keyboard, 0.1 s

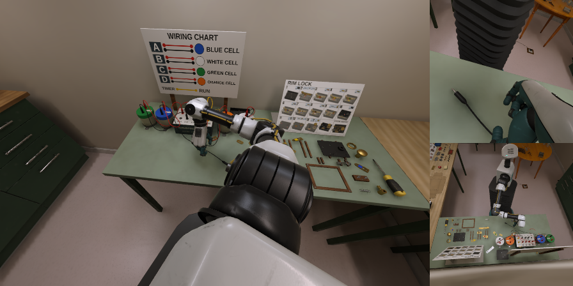R -29 589 448, 31 95 8, -33 19 -92, 25, tips 17 19 106, 16 75 107, 6 43 75, -10 41 66, -21 39 59. Base. Head -60 50. Camera 657, 0 77 64, 100 -1 0

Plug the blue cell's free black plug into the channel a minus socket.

> d7 f2 s4 k2 q1 j1
